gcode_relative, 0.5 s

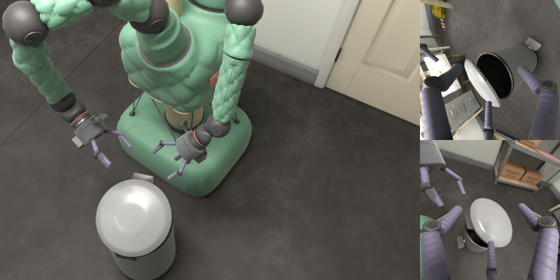R 98 -459 573, 90 -9 -43, 28 -65 71, 102. L 189 -342 481, -47 -53 -71, 4 78 -62, 102. Camera 667 -831 1694, -29 45 -84, 81 58 4

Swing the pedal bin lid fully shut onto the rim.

T1 G91 G1 X-5.7 Y1.8 Z3.6 A0.0 B0.2 C0.3 S101.9
T2 G91 G1 X0.0 Y0.2 Z0.7
